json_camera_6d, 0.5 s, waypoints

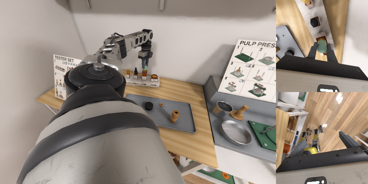R 338 281 -73, 0 73 69, 37 64 -67, 110. L 54 -199 734, 0 73 68, 65 -52 56, 30. Base. Head 68 43. Camera 516, 0 -73 -69
{"right": {"position": [0.338, 0.281, -0.073], "rotation": [0.927, -0.257, 0.273, 0.375, 0.636, -0.674], "gripper": 0.110}, "left": {"position": [0.054, -0.199, 0.734], "rotation": [-0.761, -0.443, 0.474, 0.648, -0.518, 0.558], "gripper": 0.030}, "base": [0.000, 0.000, 0.000], "head": [1.186, 0.756]}

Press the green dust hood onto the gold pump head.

{"right": {"position": [0.338, 0.280, -0.073], "rotation": [0.927, -0.257, 0.273, 0.375, 0.636, -0.675], "gripper": 0.110}, "left": {"position": [0.053, -0.198, 0.734], "rotation": [-0.762, -0.447, 0.469, 0.648, -0.515, 0.562], "gripper": 0.042}, "base": [0.000, 0.000, 0.000], "head": [1.185, 0.755]}
